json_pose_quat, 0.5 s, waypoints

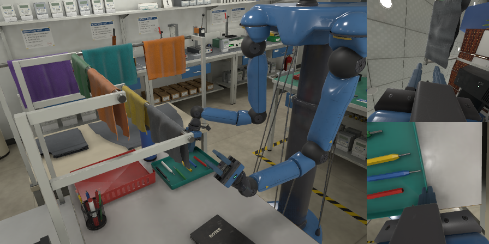R 347 -391 20, 24 -1 -97, -4 -100 0, 3. L 593 109 332, 63 -13 76, 77 -4 -64, 31. Base. Camera 1057 674 834, -48 -76 -45, -83 56 -5
{"right": {"position": [0.347, -0.391, 0.020], "rotation": [0.001, 0.993, -0.019, 0.121], "gripper": 0.003}, "left": {"position": [0.593, 0.109, 0.332], "rotation": [0.635, -0.200, 0.279, -0.692], "gripper": 0.031}, "base": [0.000, 0.000, 0.000]}

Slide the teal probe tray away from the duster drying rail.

{"right": {"position": [0.346, -0.391, 0.020], "rotation": [0.001, 0.993, -0.024, 0.112], "gripper": 0.015}, "left": {"position": [0.593, 0.110, 0.332]}}
